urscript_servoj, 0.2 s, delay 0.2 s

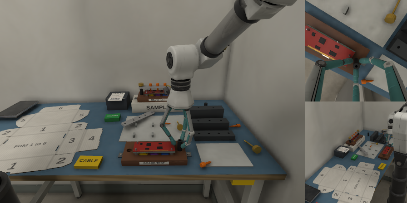R joints 60 92 -98 108 -104 54 -74, 283 -466 53, -1 -1 -100, 8 -100 1, 22, tips 0 -17 199, 14 9 200, -16 9 199. Torso joints 531. Base. Camera -218 -435 435, 91 11 -41, 10 -99 -4
servoj([1.0448, 1.6076, -1.7109, 1.8935, -1.8092, 0.9499, -1.2839])
rq_move(224)
set_thumb([0.000, -0.017, 0.199])
set_index([0.014, 0.009, 0.200])
set_middle([-0.016, 0.009, 0.199])
set_torso([0.531])
set_base([0.000, 0.000, 0.0000])

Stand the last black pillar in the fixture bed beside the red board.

servoj([1.0521, 1.6225, -1.6985, 1.9084, -1.8026, 0.9685, -1.2886])
rq_move(211)
set_thumb([0.000, -0.021, 0.199])
set_index([0.018, 0.011, 0.200])
set_middle([-0.019, 0.011, 0.199])
